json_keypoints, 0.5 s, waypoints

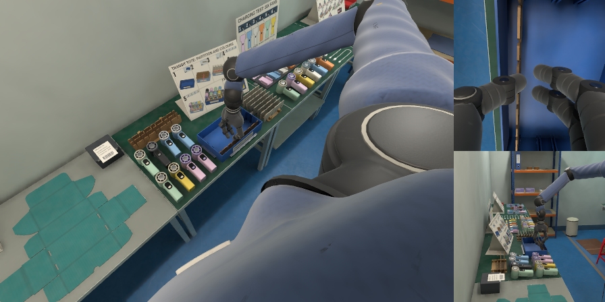R 593 -493 881, 0 -1 -100, 100 9 0, 7, tips 0 -15 176, 15 14 178, -15 14 178. Base. Camera 111 -56 1721, 43 -35 -83, -64 -77 0
{"arm": {"points": [593.1, -492.3, 1001.2, 579.5, -494.3, 881.2, 606.4, -491.9, 881.2], "thumb": [0.0, -15.4, 176.1], "index": [15.2, 14.2, 177.6], "middle": [-15.2, 14.2, 177.6]}, "base": [0.0, 0.0, 0.000]}

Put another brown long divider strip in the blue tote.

{"arm": {"points": [624.5, -449.5, 1047.1, 614.8, -450.6, 926.7, 642.4, -448.0, 927.6], "thumb": [0.0, -15.9, 176.4], "index": [15.2, 13.5, 177.6], "middle": [-15.2, 13.5, 177.6]}, "base": [0.1, 0.1, 0.001]}
